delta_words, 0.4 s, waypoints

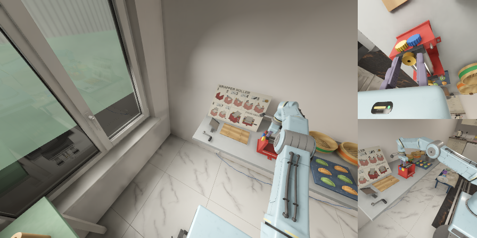R 610 601 532, 0 100 1, 68 0 74, 35. Base. Camera 749, 0 67 74, 100 0 0

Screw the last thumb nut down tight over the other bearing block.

R left 13 down 1 away 4 ccw 49 B500500500
